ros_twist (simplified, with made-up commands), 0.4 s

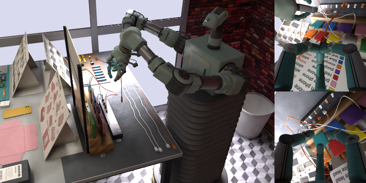R 464 -281 231, 37 7 -93, 91 17 38, 30, tips 0 -23 146, 20 12 146, -20 11 146. L 521 -159 390, 12 -51 -85, -24 82 -53, 0, tips 0 6 134, 7 -4 134, -6 -3 135. Base. Camera 1034 943 1116, -41 -70 -59, -87 49 3

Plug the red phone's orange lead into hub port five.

right_twist: {linear: {x: -0.028, y: 0.029, z: -0.079}, angular: {x: 0.00, y: 0.00, z: 0.00}}
right_gripper: {position: 0.031}
right_thumb: {thumb_x: 0.000, thumb_y: 0.000, thumb_z: 0.000}
right_index: {index_x: 0.000, index_y: 0.000, index_z: 0.000}
right_middle: {middle_x: 0.000, middle_y: 0.000, middle_z: 0.000}
left_twist: {linear: {x: 0.001, y: 0.000, z: 0.000}, angular: {x: 0.00, y: 0.00, z: 0.00}}
left_gripper: {position: 0.000}
left_thumb: {thumb_x: 0.000, thumb_y: 0.000, thumb_z: 0.000}
left_index: {index_x: 0.000, index_y: 0.000, index_z: 0.000}
left_middle: {middle_x: 0.000, middle_y: 0.000, middle_z: 0.000}
cmd_vel: {linear: {x: 0.000, y: 0.000}, angular: {z: 0.000}}
